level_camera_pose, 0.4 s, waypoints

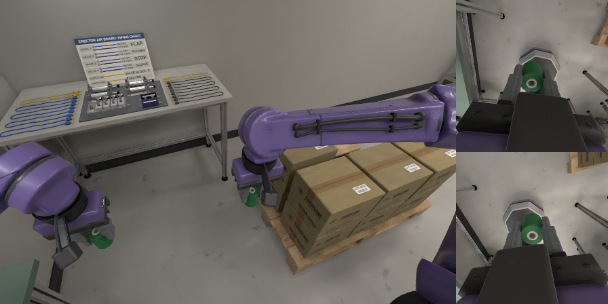R 57 425 305, -3 100 9, 95 0 30, 32. L -270 425 202, -4 99 10, 94 0 33, 33. Base. Head -17 43. Camera 648, 0 68 73, 100 0 0
R514606326497600509595500530032 L433606300496599510594500533033 B500500500 E500500

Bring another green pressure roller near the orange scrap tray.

R514606326497600509596500528022 L433606300496599510594500533000 B503500508
